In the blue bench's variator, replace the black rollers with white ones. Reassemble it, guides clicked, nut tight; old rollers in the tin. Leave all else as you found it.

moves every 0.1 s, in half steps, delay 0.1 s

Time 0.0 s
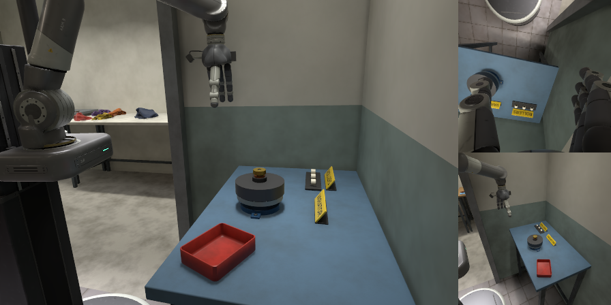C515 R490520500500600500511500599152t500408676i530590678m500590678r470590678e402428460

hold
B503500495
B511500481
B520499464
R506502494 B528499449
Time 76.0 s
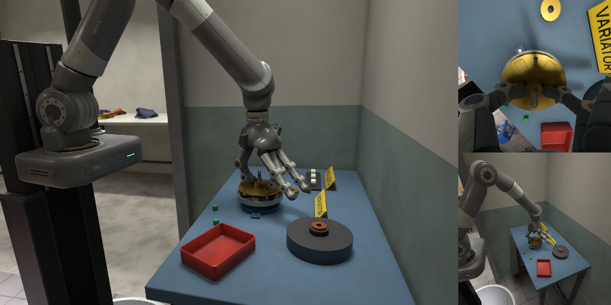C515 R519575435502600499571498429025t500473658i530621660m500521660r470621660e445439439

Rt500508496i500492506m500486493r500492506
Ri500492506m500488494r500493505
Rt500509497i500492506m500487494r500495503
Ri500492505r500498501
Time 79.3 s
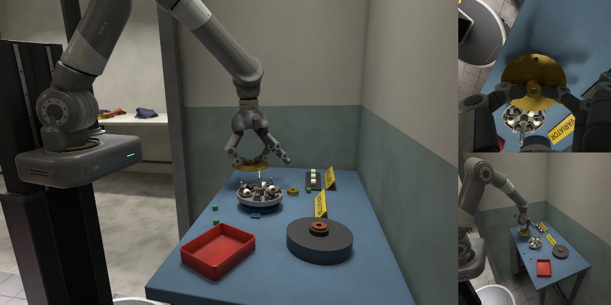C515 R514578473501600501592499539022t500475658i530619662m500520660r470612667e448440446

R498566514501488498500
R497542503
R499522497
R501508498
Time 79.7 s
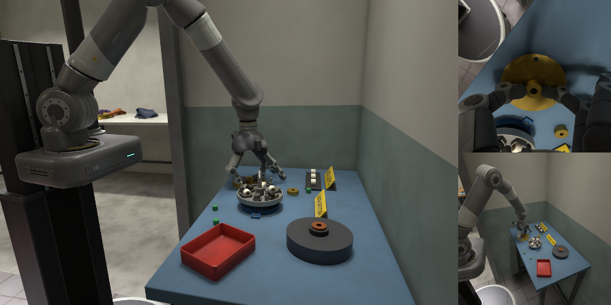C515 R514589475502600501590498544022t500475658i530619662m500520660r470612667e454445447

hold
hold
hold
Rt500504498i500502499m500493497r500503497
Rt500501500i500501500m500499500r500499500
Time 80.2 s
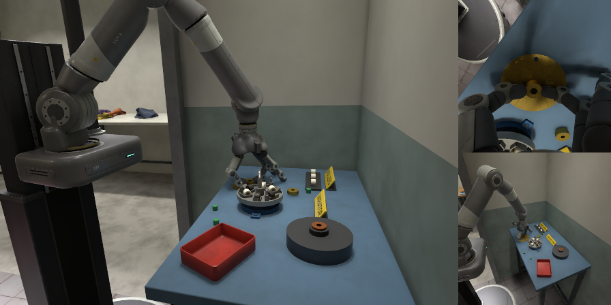C515 R514589475502600501590498544023t500475658i530619662m500521660r470613666e454445447

Rt500498500m500501500r500500501
Rt500497500m500502500
Rt500496499i500499501m500503499
Rt500496499m500503499
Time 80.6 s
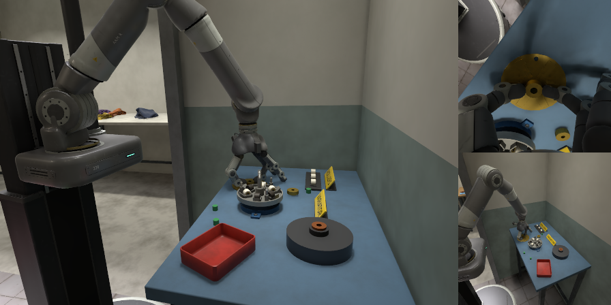C515 R514589475502600501590498544029t500471657i530619662m500524660r470612667e454445447

Rt500498500
Ri500503497m500503500r500506496
Ri500505496r500509493
Rt500501500i500505495r500509492
R500492500i500505496r500507494
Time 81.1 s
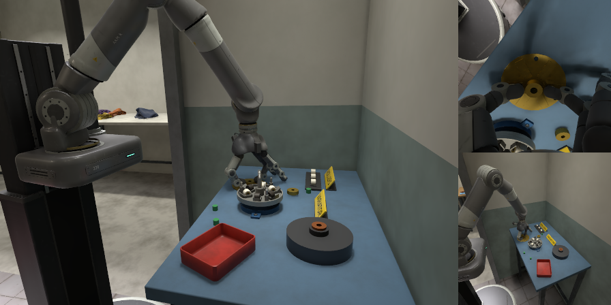C515 R514589475502600501590498544034t500470657i530619662m500527660r470618662e454445447

R500480500i500505496
R500460494500502500500r500503497
R499438483498506499500
R499422464495514496500r500501499
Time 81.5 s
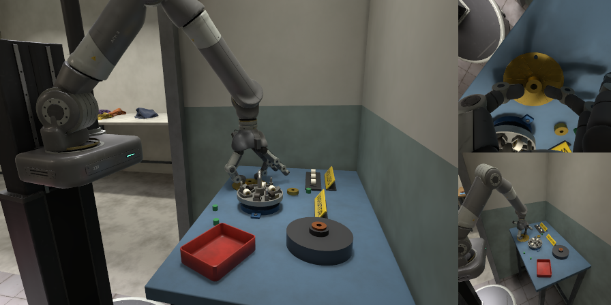C515 R514581473502600500591498542033t500471657i530624658m500527660r470624658e449441446

R500416441491524495500i500501499
R503418425489532496500
R504424417488536498500
R505434409485540499500
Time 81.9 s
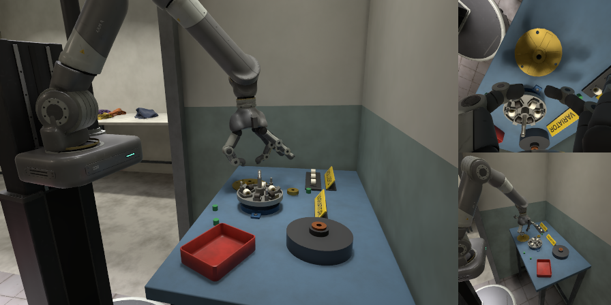C515 R515563458505600492598497521033t500471657i530625657m500527660r470625657e436433445

R505444403484542499500
R508466399484544499500
R508492399483544501500
R507528414484536503500
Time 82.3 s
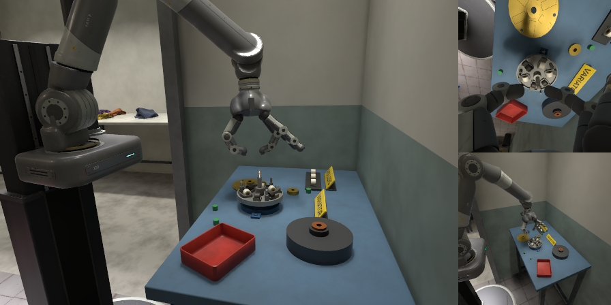C515 R515554438502598482600496492033t500471657i530625657m500527660r470625657e433432444

R505564441489526503500
R503572465491514501500
R501558485496506501500e535520495
R499534496
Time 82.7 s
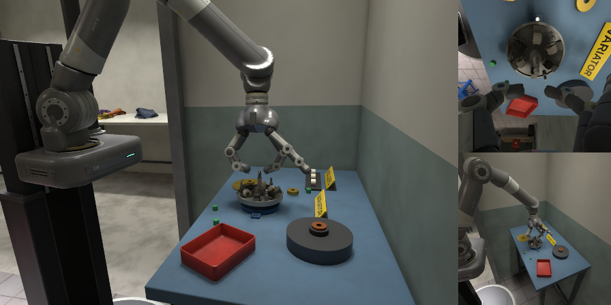C515 R516568426496597475597497474033t500471657i530625657m500527660r470625657e443437443

hold
hold
R499500502
hold
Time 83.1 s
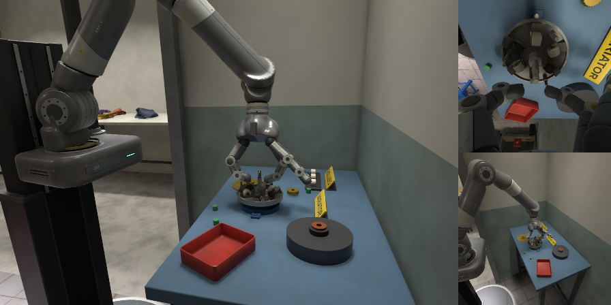C515 R516569426496597474597497474033t500471657i530625657m500527660r470625657e444438442

R500508500t500505500m500495500
R501522503
R501530503m500495500
R502528501t500503500m500495500
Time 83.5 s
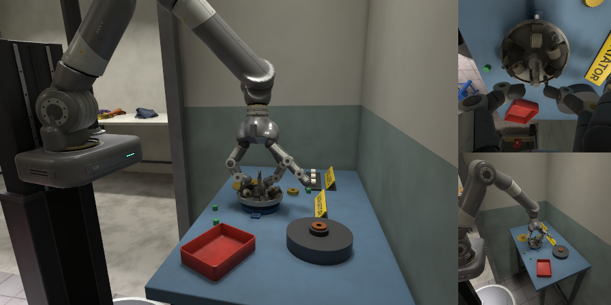C515 R516574427496597474597497475025t500475657i530625657m500523660r470625657e447439443

R500522500
R498518499t500503500
R498512499t500503500
R500506500t500499500m500499500
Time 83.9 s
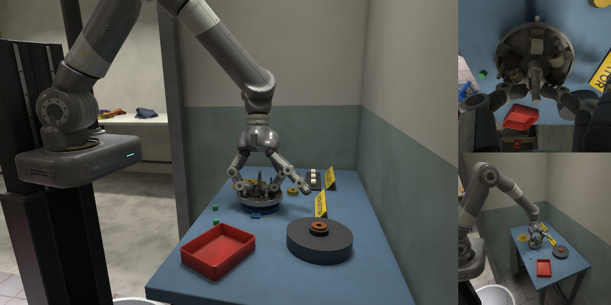C515 R516577426496597474597497475018t500478657i530625657m500519660r470625657e449441443

Rt500501499i500496503m500494497r500496503
Rt500504498i500493506m500489495r500493506
Rt500507497i500493506m500487493r500493506
Rt500505499i500492506m500492497r500492506
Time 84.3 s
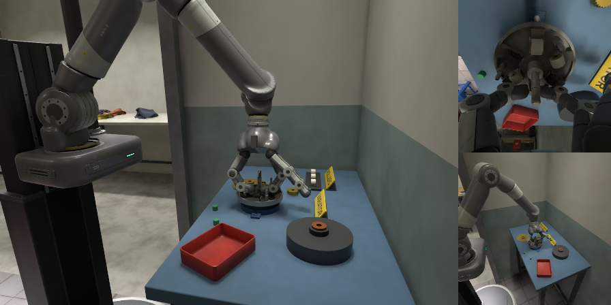C515 R516578426496597475597497475010t500480656i530620661m500513657r470620660e449441443

Ri500492506m500493498r500492506
R499500502t500504499i500492506r500492506
R497492501t500506498i500492505m500491497r500492505
R497482501i500492505m500490496r500492505
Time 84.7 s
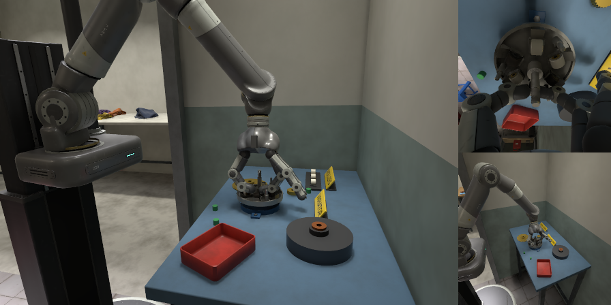C515 R517577427496597475597497475009t500481657i530611668m500512658r470611667e449441443

R498472499t500506498i500492505m500491497r500492505
R499468497501498498500t500504498i500492505m500495498r500492505
R496464488501492498500t500503499m500496499r500492504
R487458475503484499500i500497501m500496498r500495502
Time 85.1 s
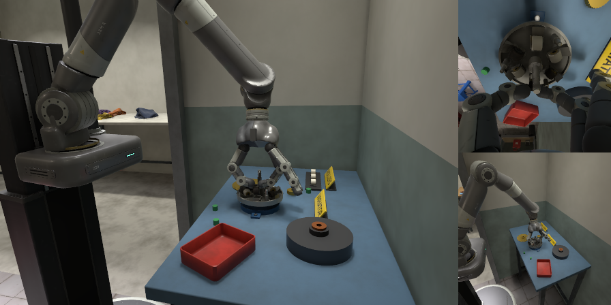C515 R516570426498597475597496477008t500481658i530601674m500512659r470600674e444437442

R471464446508466501500r500497501
R460474422513448500500t500504497i500499500m500494496r500498501
R457490412515444501500t500505497i500496501m500493495r500498501
R460500417512446502500t500506497i500496502m500491495r500497501
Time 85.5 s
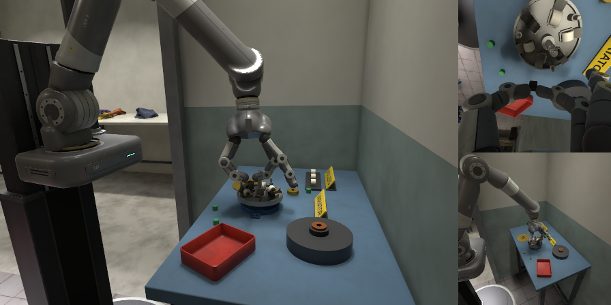C515 R510565413505598482600496506008t500481658i530599674m500512659r470597675e431431433

R462506422511448504500t500507497
R462512422511448504500t500507496i500498501m500490494
R461516420511448504500t500508496m500489494
R462522418511446506500
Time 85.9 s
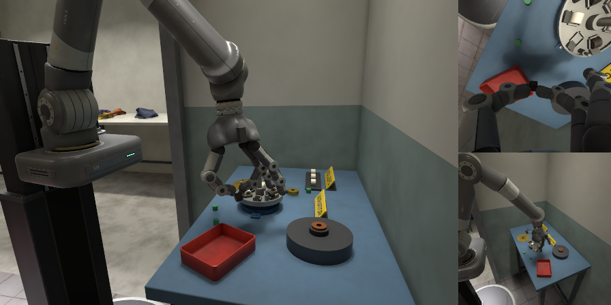C515 R500567394508600494587496549008t500481658i530595676m500512659r470594676e426431421

R460528415510444508500
R466532430508452507500
R480528453504470506500
R492520480501484503500
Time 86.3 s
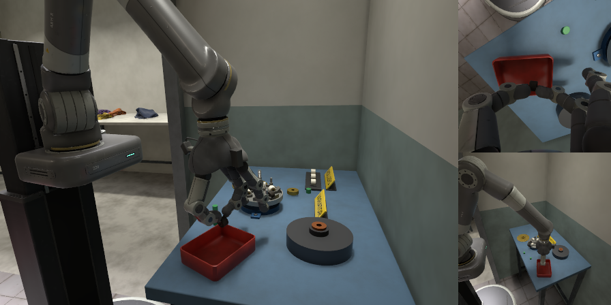C515 R493573380504600503567496574008t500481658i530594676m500512659r470594676e426436408

R497508495
Rt500507496m500490495
Rt500505497m500494497r500499501
R500500500t500504498i500501500m500495498r500501500
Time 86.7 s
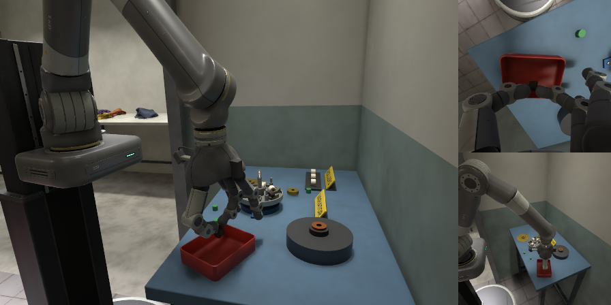C515 R492574378503600503564496577008t500481658i530594676m500512659r470594676e427436407

R494506504i500502499r500502500
R480514515i500502499r500502499
R477524520i500502499r500502499
R484534516
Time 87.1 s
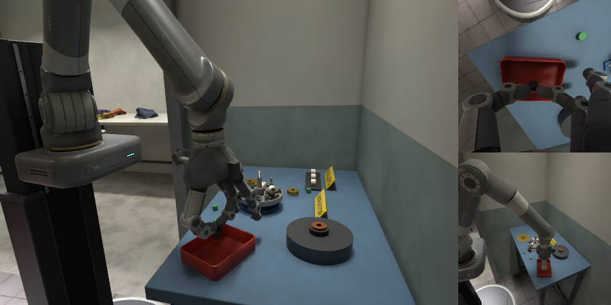C515 R489578381503600503564496577008t500481658i530596676m500512659r470596676e426436407

R491538508
R497536501499498502500
R500524500
R500510500500500500500
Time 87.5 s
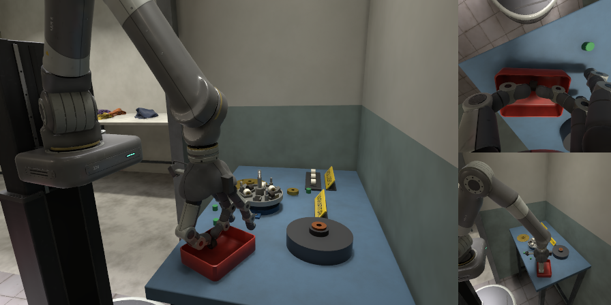C515 R488585382502600503563497577008t500481658i530597675m500512659r470597675e430439405

hold
Rm500494497
hold
Rt500502499m500497499
Rt500501500m500499500
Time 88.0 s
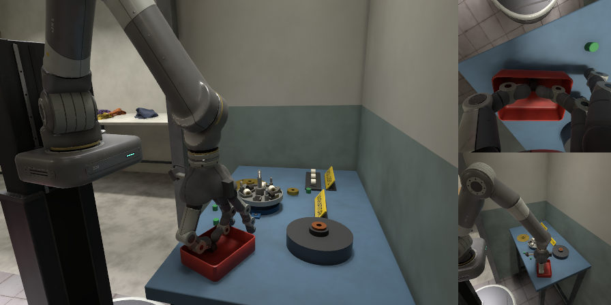C515 R488585382502600503564496577008t500481658i530597675m500512660r470597675e430439405

Rt500498500m500502500
Rt500497500m500503500
Rt500496500m500504500
Rt500498500i500513493m500505500r500513493
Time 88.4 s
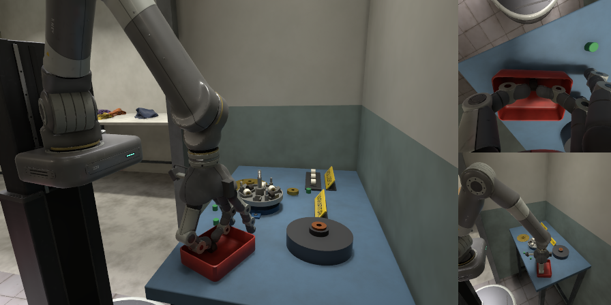C515 R488585382502600503564496577011t500480658i530597675m500514660r470597675e430439405

Rt500500499i500519489r500519489
Rt500501500i500519488r500519488
R500492500i500515489r500515489
R500476500i500510492r500510492
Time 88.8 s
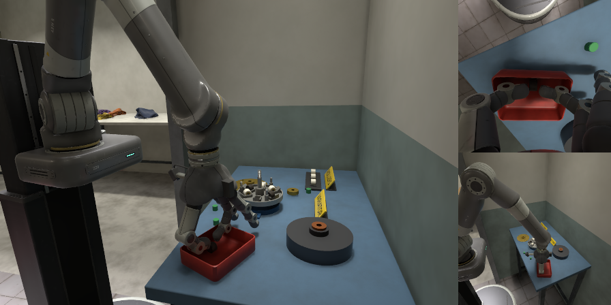C515 R488585382502600503564496577016t500479658i530617663m500518660r470617663e430439405

R501458503i500507494r500507494
R501446503500502500500
R506442515498522499500i500502498r500502498
R512446533497554497500
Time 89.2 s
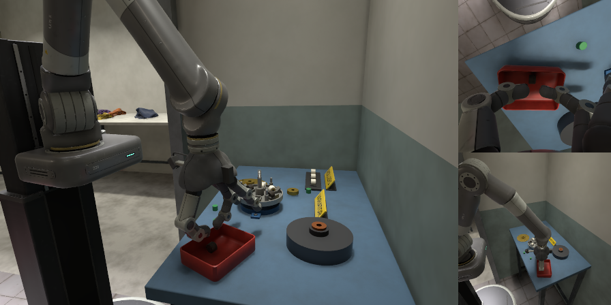C515 R489575382503600502566497575016t500479658i530623658m500518660r470624658e424434411

R517454550497574497500i500501499
R519470550496576499500
R519484546494572498500
R519490546494570498500
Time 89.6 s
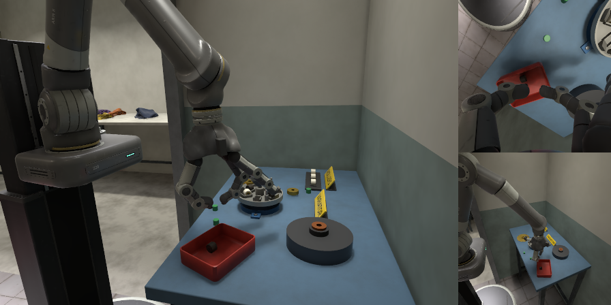C515 R493566393505600496597496524016t500479658i530624657m500518660r470624657e423429423

R520492549496572501500
R520496547496572501500
R521498545494572500500
R520498549493574502500
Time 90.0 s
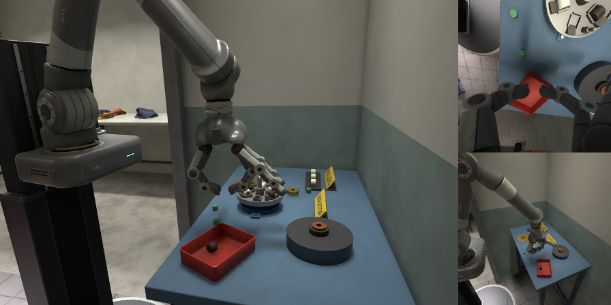C515 R497565402502600491597496476016t500479658i530625657m500518660r470624657e427429431

R519500550494578504500
R523502552496582505500
R524504554496588505500
R527506559496594507500
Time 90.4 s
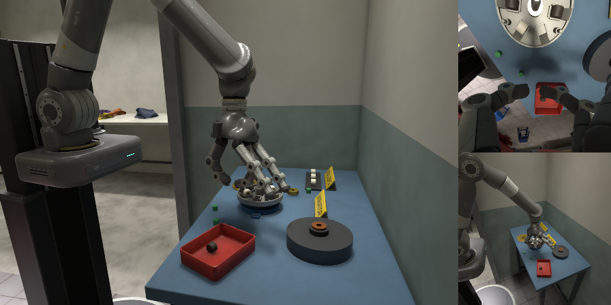C515 R501565414492599489565497424016t500479658i530625657m500518660r470624657e435433437

R529508566498602508500
R530510569498610508500
R528512568501612509500
R528514568503612509500
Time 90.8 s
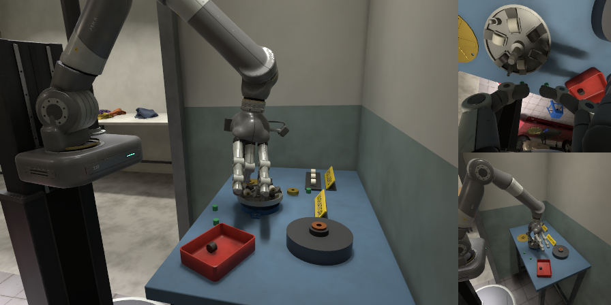C515 R507567429480598498490496401016t500479658i530625657m500518660r470624657e446439442

R524512556504596508500
R516508541504570506500
R507504523504542501500
R503502509503516499500
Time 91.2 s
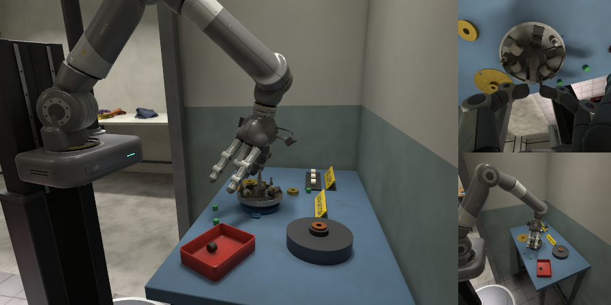C515 R512569440478597515432496427016t500479658i530625657m500518660r470624657e450442445

hold
hold
R501516498
R501530496e515512492
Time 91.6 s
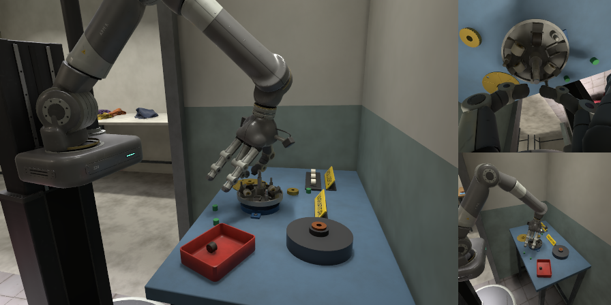C515 R512570441480597516430497429016t500479658i530625657m500518660r470624657e451442444

R501532498e515512492
R499524497e512510496
R498520499e509508499
R500516500e506508500
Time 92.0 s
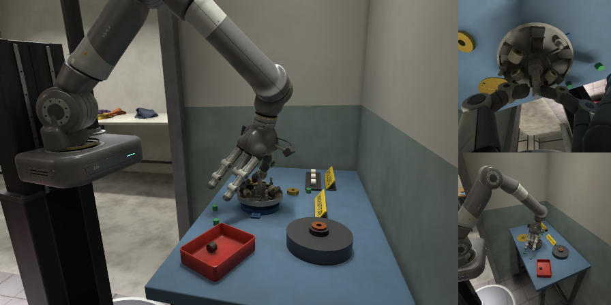C515 R512577441479596516430497429016t500479658i530625657m500518660r470624657e454445443

Re504504499
R501504498
hold
hold
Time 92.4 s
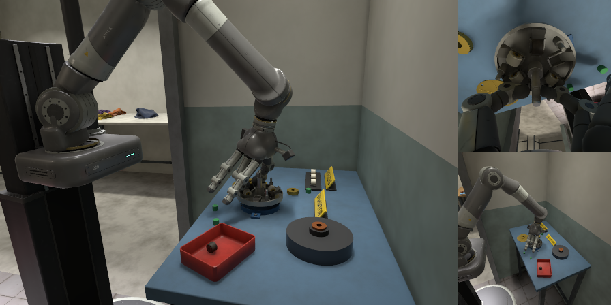C515 R512578441480597516430498429015t500480657i530625657m500518660r470624657e454445443

Rt500503501m500496500
Rt500504501
Rm500495500
R500502500t500504500m500495500
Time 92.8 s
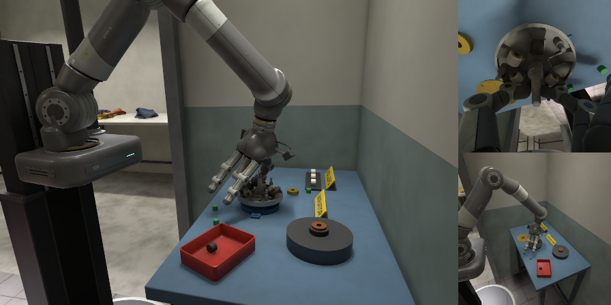C515 R512578441480597517430498429008t500483658i530625657m500515660r470624657e454445443

Rt500499500m500499500
Rt500501499i500498502m500496498r500498502
Rt500504497i500494505m500492495r500493506
Rt500506496i500493506m500489494
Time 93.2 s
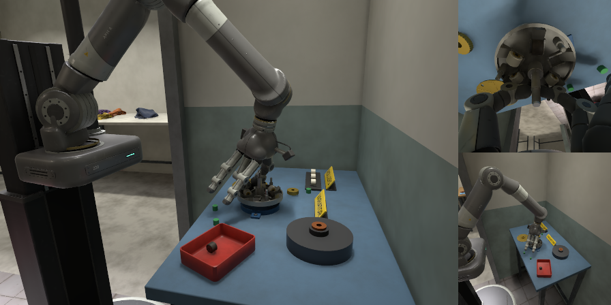C515 R512578441480597516430498429008t500483658i530621660m500514660r470621660e454445443

R500500500i500492506r500492506
R500492500t500507496i500492506r500492506
R500480500t500506497i500492506m500490495r500492506
R500470500t500504498i500492505m500494497r500492505
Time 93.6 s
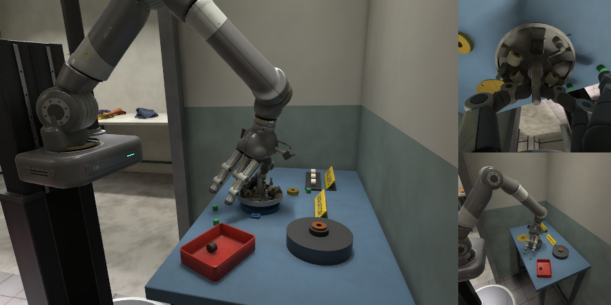C515 R512575441480597516430497429008t500483658i530612667m500514660r470612667e453444443

R501464498t500503499i500492505m500495498r500492505
R498450493t500503498i500492505r500492505
R494434481498500499500i500492505r500492505
R484430453495498496500i500492504r500493504
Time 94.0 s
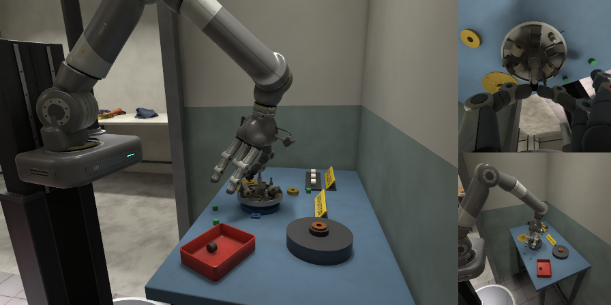C515 R512564439480597516430497429008t500483658i530604672m500514660r470603672e447440443

R472440424493496496500t500504498i500493503m500494497
R465468400492496493500i500494503m500495498r500497501
R465496390492496491500m500494497r500497501
R463518389490494491500t500505497m500493496r500497501
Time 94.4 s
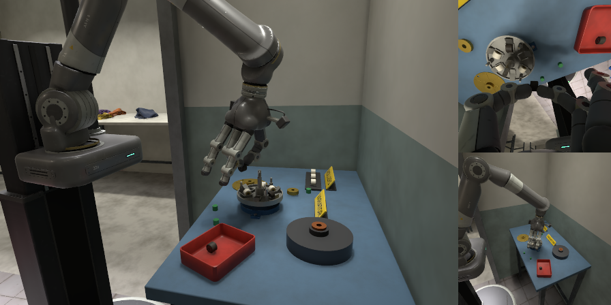C515 R505557418486599510432497427008t500483658i530596675m500514660r470598675e437434439

R463532389490494491500m500492496r500497501
R462542391490496491500t500506496i500499500m500491495
R464548391490496491500t500507496m500489494
R466550398490496491500
